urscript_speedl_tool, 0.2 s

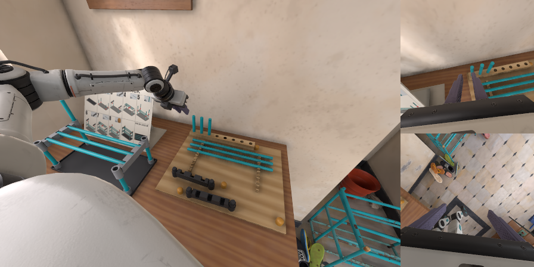R 470 307 -179, 0 100 0, 26 0 -97, 128. L -78 380 618, 26 78 58, 92 -1 -40, 27. Base. Head 40 40. Camera 573, 0 64 77, 100 0 0

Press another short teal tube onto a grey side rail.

speedl(in_tool([0.000, 0.000, 0.000, 0.00, 0.00, 0.00]), a=5) # right
rq_move(0) # right
speedl(in_tool([0.070, 0.189, 0.117, -0.13, 0.08, 0.18]), a=5) # left
rq_move(202) # left
set_base([0.000, 0.000, 0.00])
set_head([0.00, 0.00])
